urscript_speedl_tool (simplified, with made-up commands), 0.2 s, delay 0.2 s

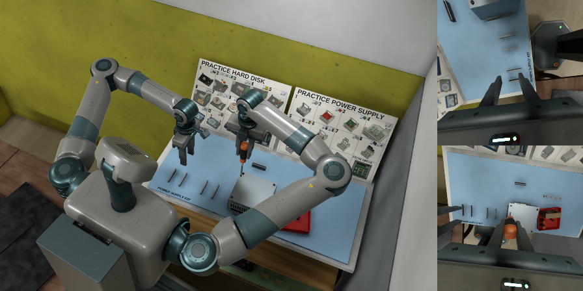R 137 1229 957, 0 100 1, 92 0 -40, 29. L -72 1336 1014, 0 100 0, -44 0 -90, 48. Base. Camera 1496, 3 78 63, 100 -4 0

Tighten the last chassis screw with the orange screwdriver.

right: speedl(in_tool([-0.068, -0.046, 0.004, -0.01, -0.01, -1.92]), a=5)
right: rq_move(255)
left: speedl(in_tool([0.000, 0.000, 0.000, 0.00, 0.00, 0.00]), a=5)
left: rq_move(160)
set_base([0.000, 0.000, 0.00])
